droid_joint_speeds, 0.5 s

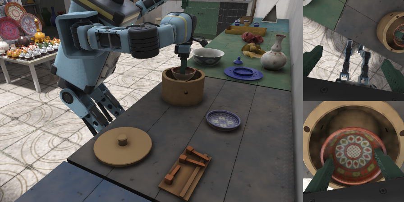R joints 123 31 -89 106 -85 93 -106, 476 -114 145, 0 -1 -100, 1 -100 1, 75. L joints 147 28 -76 91 -62 115 -107, 442 130 402, 0 0 -100, 0 -100 0, 110. Torso joints 385. Base. Camera 564 -1104 514, -21 85 -48, 97 23 -1

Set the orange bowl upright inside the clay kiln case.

[-0.24, 0.00, -0.14, 0.00, -0.27, -0.19, 0.00, 0.29, 0.00, 0.00, 0.00, 0.00, 0.00, 0.00, 0.00, 0.00, 0.000, 0.000, 0.000, 0.000]
